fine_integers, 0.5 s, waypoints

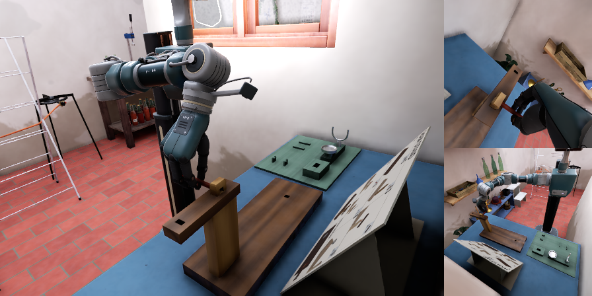R 504 -577 235, -3 17 -98, -8 -98 -17, 5, tips 14 35 124, 23 56 125, 6 55 125, -10 43 56, -22 42 51. Camera 814 -946 525, -50 76 -42, 85 52 -7
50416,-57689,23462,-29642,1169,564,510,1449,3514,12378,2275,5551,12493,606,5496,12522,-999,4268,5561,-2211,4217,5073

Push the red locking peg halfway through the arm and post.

52010,-57819,23495,-29639,1075,389,0,1449,4614,12078,2275,4951,12293,541,4886,12260,-1007,4283,5526,-2176,4223,5087
